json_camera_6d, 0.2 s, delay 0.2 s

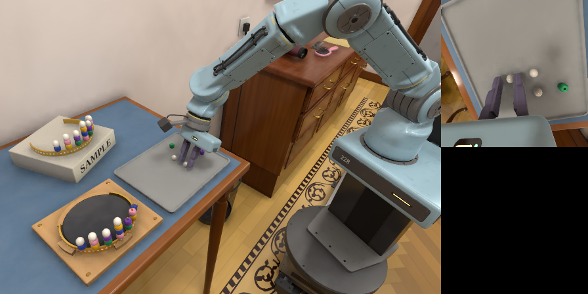R -95 28 732, -36 89 28, -77 -45 46, 20. Camera 1289, 10 -78 -61
{"arm": {"position": [-0.095, 0.028, 0.732], "rotation": [-0.534, 0.051, -0.844, -0.767, -0.450, 0.458], "gripper": 0.020}}

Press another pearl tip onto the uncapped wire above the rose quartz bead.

{"arm": {"position": [-0.096, 0.034, 0.734], "rotation": [-0.534, 0.050, -0.844, -0.766, -0.451, 0.458], "gripper": 0.020}}
